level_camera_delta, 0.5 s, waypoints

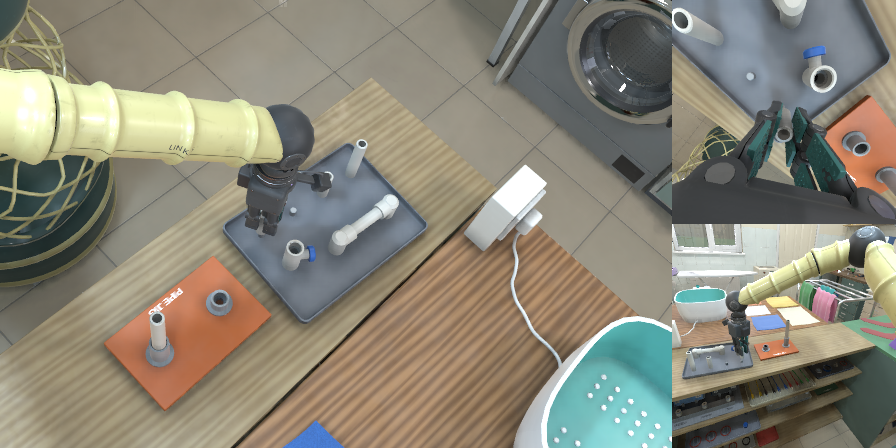R 81 1023 541, 0 100 0, -28 0 -96, 16. Camera 1103, 17 87 46, 98 -19 0

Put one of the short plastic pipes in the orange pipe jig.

R456465402500481500484
